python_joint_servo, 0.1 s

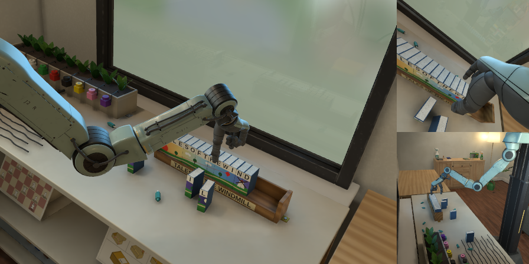R joints 34 32 85 21 -85 -30, 673 -296 923, 1 1 -100, 100 1 1, 52, tips 19 8 149, 19 105 150, 8 52 88, -13 49 78. Torso joints 642. Base. Camera -247 -746 1591, 73 44 -52, 57 -81 12
arm.servo_j([0.598, 0.552, 1.490, 0.364, -1.492, -0.529])
arm.gripper.move(0.052)
arm.move_thumb(0.019, 0.008, 0.149)
arm.move_index(0.019, 0.105, 0.150)
arm.move_middle(0.008, 0.052, 0.088)
arm.move_ring(-0.013, 0.049, 0.078)
torso.move(0.642)
base.move(0.000, 0.000, 0.000)

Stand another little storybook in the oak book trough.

arm.servo_j([0.540, 0.455, 1.644, 0.335, -1.538, -0.463])
arm.move_thumb(0.019, 0.007, 0.149)
arm.move_index(0.020, 0.105, 0.150)
arm.move_middle(0.008, 0.052, 0.090)
arm.move_ring(-0.013, 0.048, 0.079)
